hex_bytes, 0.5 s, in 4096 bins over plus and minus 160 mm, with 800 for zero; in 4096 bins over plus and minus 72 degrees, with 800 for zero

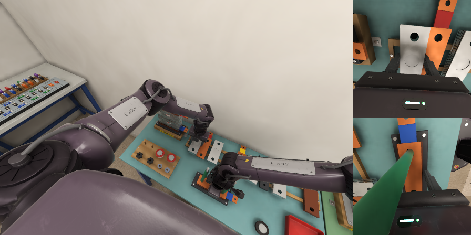R 180 731 156, 4 100 7, -49 8 -87, 60. L 127 745 412, 0 100 0, 87 0 -48, 56. Base. Camera 779, 0 77 64, 100 0 0

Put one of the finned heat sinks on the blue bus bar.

8017BC4ED7E28067FF7567FA8057EB800800800959800800800
